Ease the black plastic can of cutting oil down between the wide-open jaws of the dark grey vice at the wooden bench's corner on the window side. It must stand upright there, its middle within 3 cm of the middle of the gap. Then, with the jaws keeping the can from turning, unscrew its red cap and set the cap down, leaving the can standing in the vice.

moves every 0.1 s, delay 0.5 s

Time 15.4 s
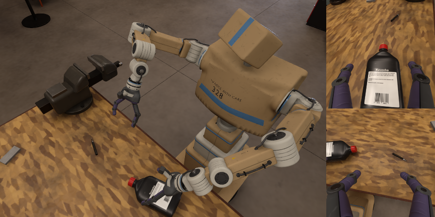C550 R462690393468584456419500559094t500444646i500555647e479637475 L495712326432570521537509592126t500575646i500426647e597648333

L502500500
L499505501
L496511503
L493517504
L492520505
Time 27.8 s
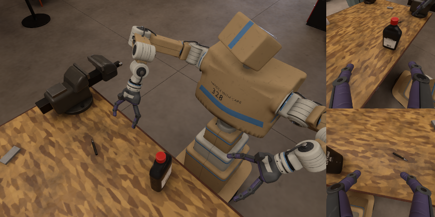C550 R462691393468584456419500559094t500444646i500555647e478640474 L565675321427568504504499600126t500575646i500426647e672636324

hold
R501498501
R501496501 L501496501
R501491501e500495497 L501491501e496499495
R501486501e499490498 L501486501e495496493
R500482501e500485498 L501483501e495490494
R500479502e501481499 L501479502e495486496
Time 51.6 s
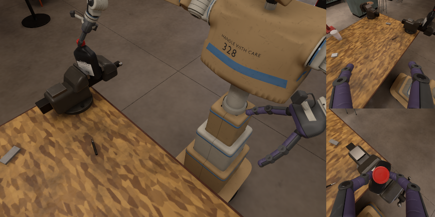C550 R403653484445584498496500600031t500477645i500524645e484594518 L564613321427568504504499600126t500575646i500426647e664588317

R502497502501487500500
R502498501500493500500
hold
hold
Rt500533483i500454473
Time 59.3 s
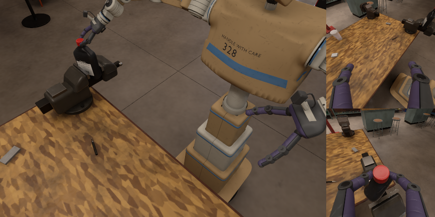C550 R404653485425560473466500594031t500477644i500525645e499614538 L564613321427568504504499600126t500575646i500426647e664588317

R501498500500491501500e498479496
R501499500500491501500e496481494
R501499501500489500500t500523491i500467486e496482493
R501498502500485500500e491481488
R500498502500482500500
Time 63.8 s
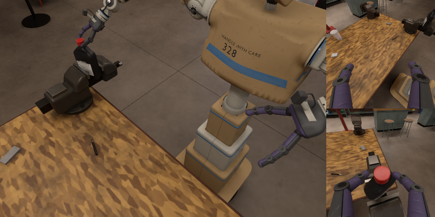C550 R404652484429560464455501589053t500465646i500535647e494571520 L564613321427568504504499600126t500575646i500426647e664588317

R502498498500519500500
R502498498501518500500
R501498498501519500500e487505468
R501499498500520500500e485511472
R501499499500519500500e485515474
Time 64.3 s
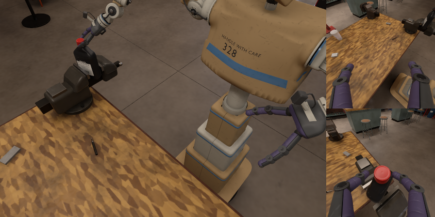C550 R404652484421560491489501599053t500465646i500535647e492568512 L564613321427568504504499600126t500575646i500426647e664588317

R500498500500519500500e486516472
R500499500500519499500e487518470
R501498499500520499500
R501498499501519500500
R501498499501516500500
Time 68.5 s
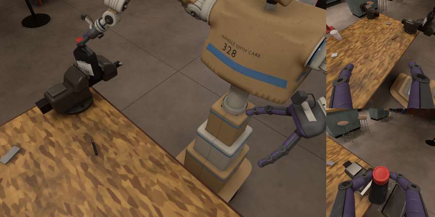C550 R403652485421560510513500599031t500477644i500525645e486576510 L564613321427568504504499600126t500575646i500426647e664588317

R501497503501481500500
R501497504500481500500
R501497504500481500500
R501497504500481501500
R500497503500481501500
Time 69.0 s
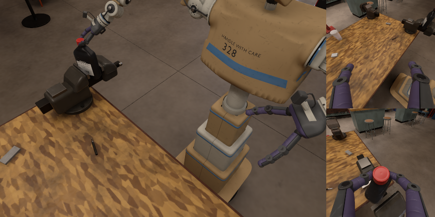C550 R403652485423560479473500596031t500477644i500525645e496578527 L564613321427568504504499600126t500575646i500426647e664588317

R500497503500481500500
R500497503500481500500
R500497502500482500500e489515495
R500497501500482500500e485515490
R500498501500481501500
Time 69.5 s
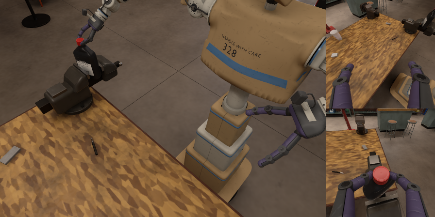C550 R403652485433560455444500583031t500477644i500525645e497580530 L564613321427568504504499600126t500575646i500426647e664588317

R500499501500482501500
R500499502500484500500
R500498502500488500500
R501496502500494500500
R503494501
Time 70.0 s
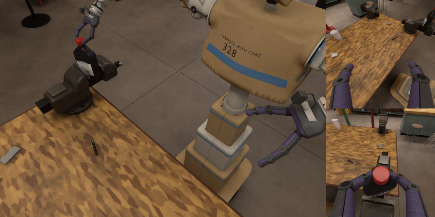C550 R403652485454560435418500558031t500477644i500525645e492587528 L564613321427568504504499600126t500575646i500426647e664588317

Re498502496
R503496500
hold
hold
hold
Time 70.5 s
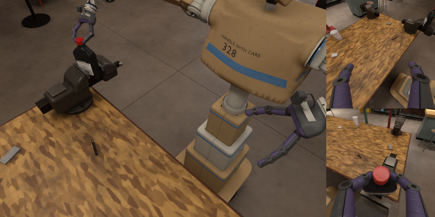C550 R402651486469560426408500538031t500477644i500525645e486599524 L564613321427568504504499600126t500575646i500426647e664588317

hold
R503488500
R503480498
R509480490
R515482482500502500500t500539477e504469495
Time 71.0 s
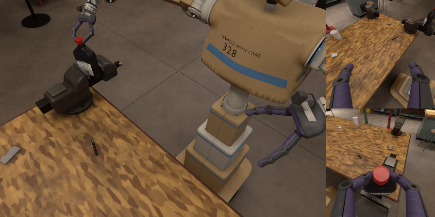C550 R402651486469560426408500538031t500477644i500525645e486599523 L564613321427568504504499600126t500575646i500426647e664588317

R521483476500504500500
R529491467500505500500
R534499460500506500500
R535504456499508499500
R532507454499509499500
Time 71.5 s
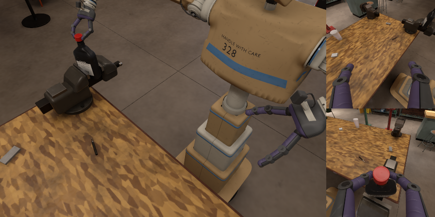C550 R404644483469560427408500539031t500477644i500525645e486594523 L564613321427568504504499600126t500575646i500426647e664588317

R526510453500509499500
R520515451501510499500e499490479
R514519451501511500500e493503489
R510523453500511500500e485515490
R506529458500511500500e478525484
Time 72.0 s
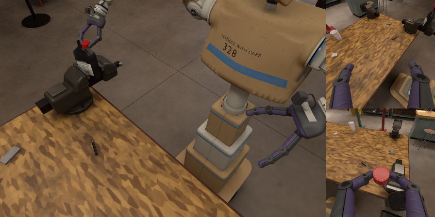C550 R420643460458559432415500553031t500477644i500525645e493565509 L564613321427568504504499600126t500575646i500426647e664588317

R504536466500509500500
R503540476500507500500
R502540486499504500500e480535481
R501530495499502500500e486531496
R500518501e492521499
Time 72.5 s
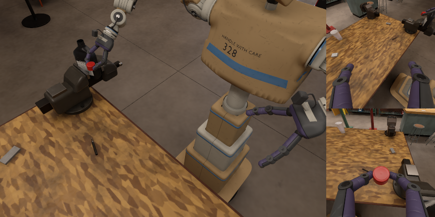C550 R427656434445560442427500569031t500477644i500525645e487568500 L564613321427568504504499600126t500575646i500426647e664588317

R500508502
R501501501
hold
hold
R501499501
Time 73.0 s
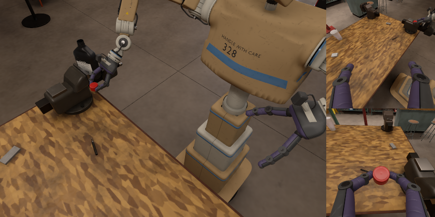C550 R427674426441560446432500574031t500477644i500525645e479581492 L564613321427568504504499600126t500575646i500426647e664588317

R501502501e500505500 L501502501e495505499
R501507501e500510500 L501507501e494512498
R501512501e499515500 L501512501e494518497
R501516501e499519500 L501517501e495521497
R501520501e499523499 L502521501e496524498
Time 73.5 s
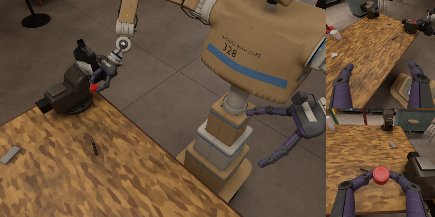C550 R427675426441560446432500574031t500477644i500525645e478583492 L564613321427568504504499600126t500575646i500426647e664588317

R501523501e499525498 L502523501e496526498
R501521501e499524499 L501522501e495525498
R501519501e499522499 L501520501e495523498
R501516500e499519499 L501517501e496520499
R502518500e499520498 L502518501e496520499
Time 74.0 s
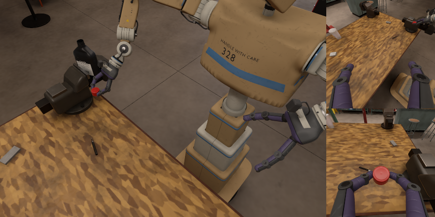C550 R427682426441560446432500574031t500477644i500525645e478589493 L564621321427568504504499600126t500575646i500426647e663595316

R502517501e499519498 L502517501e496520499
R501514501e500517499 L501515501e496518499
R501517501e500519499 L501517500e496519499
R501518501t500539478i500443457e500520499 L501518500e496520499
R501519501e499522499 L501520501e496522499
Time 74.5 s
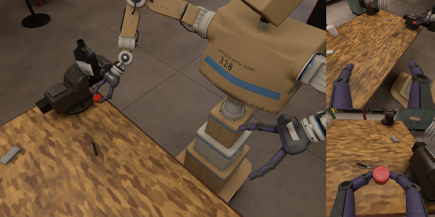C550 R427696426441560446432500574031t500477644i500525645e477604493 L564634321427568504504499600126t500575646i500426647e662611316

R501517501e499520499 L502518501e496521499
R501517501e499519498 L502517501e496520499
R501516500e499518498 L501516501e496519499
R501517500e499519498 L501518500e496519499
R501516501e499518499 L501517500e496519499
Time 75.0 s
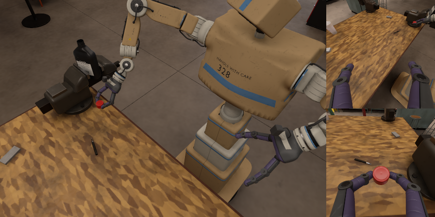C550 R427705426441560446432500574031t500477644i500525645e477612494 L564643321427568504504499600126t500575646i500426647e661620315

R501515501e500518499 L502515501e496518499
R501516501e500519499 L502517501e496520499
R501520501e499522499 L501520501e495523498
R501517500e499520499 L501517501e495520498
R501516501e499519499 L501517501e496519499
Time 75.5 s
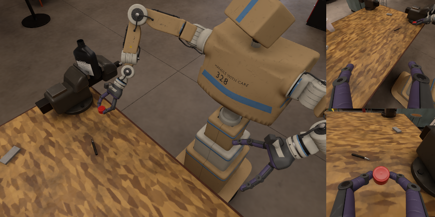C550 R427716426441560446432500574031t500477644i500525645e477625494 L564655321427568504504499600126t500575646i500426647e660634314

R501514501e500517500 L501515501e495518499
R502511500e501516501 L502511501e493518499
R501506500e501510501 L502506501e493512499
Re500504499 Le495504499
hold
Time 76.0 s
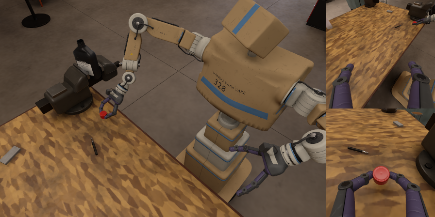C550 R427726427441560446432500574031t500477644i500525645e477635495 L564665321427568504504499600126t500575646i500426647e659645314

hold
hold
L501500500
R501500501
R501505501
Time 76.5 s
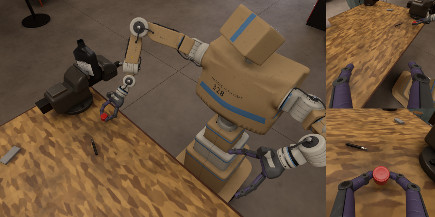C550 R427730426441560446432500574031t500477644i500525645e477640496 L564668321427568504504499600126t500575646i500426647e658650313

R501509501
R502509500
R502506500
R501503501
hold
hold
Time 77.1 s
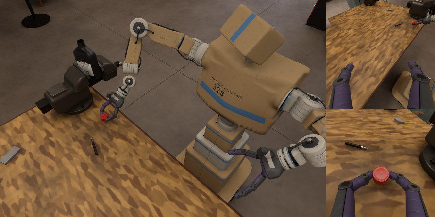C550 R427731427441560446432500574031t500477644i500525645e477641495 L564668321427568504504499600126t500575646i500426647e658650313

hold
R501499500
R501500500
R501500500
R501501501
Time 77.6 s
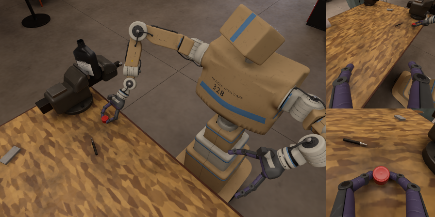C550 R427735427441560446432500574031t500477644i500525645e476643494 L564668321427568504504499600126t500575646i500426647e658650313

R501498501
hold
hold
hold
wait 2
Rt500521492i500465484
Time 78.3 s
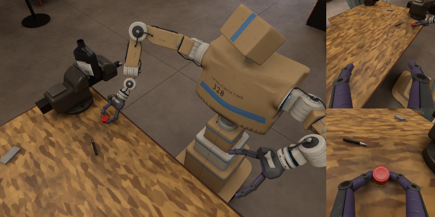C550 R427735426441560446432500574031t500477644i500525645e476644494 L564668321427568504504499600126t500575646i500426647e658650313

Rt500499500i500499500
Rt500498500i500502500
Rt500497500i500504500
Rt500497500i500504500
hold
Rt500498500
Rt500497501i500502501
R501495501t500487501i500512501
R501488501t500475501i500524500
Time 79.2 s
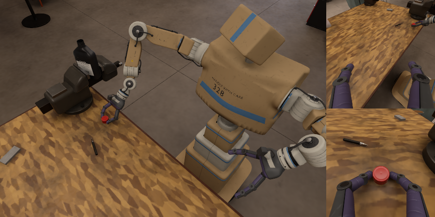C550 R427735426441560446432500574038t500473645i500528646e476643494 L564668321427568504504499600126t500575646i500426647e658650313

R503478501t500465501i500534500
R506468503t500468501i500535500
R511462505
R516459507t500489499i500512499
R518461509
R519465509
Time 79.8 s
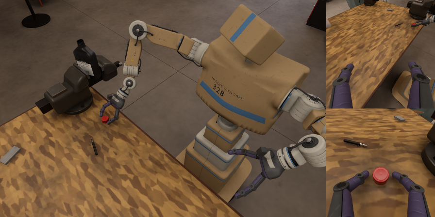C550 R427733427441560446432500574063t500460646i500539647e477642495 L564668321427568504504499600126t500575646i500426647e658650313

R516473508
R511482506
R506489504
R503495502
hold
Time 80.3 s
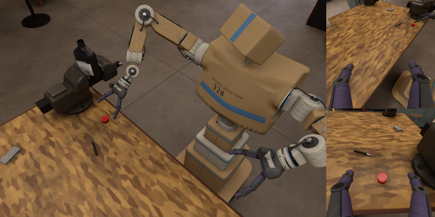C550 R433713429441560446432500573126t500426646i500574647e485628505 L564668321427568504504499600126t500575646i500426647e658650313

hold
hold
hold
hold
hold
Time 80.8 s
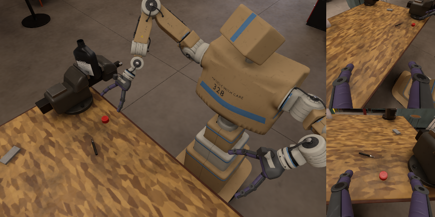C550 R438705432441560446432500574126t500426646i500574647e491621509 L564668321427568504504499600126t500575646i500426647e658650313

hold
hold
hold
hold
hold
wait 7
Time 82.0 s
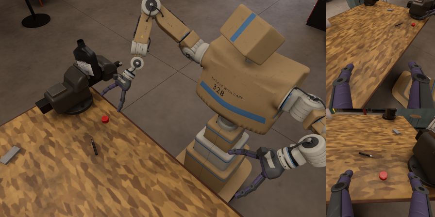C550 R438705432441560446432500574126t500426646i500574647e491621509 L564668321427568504504499600126t500575646i500426647e658650313

done
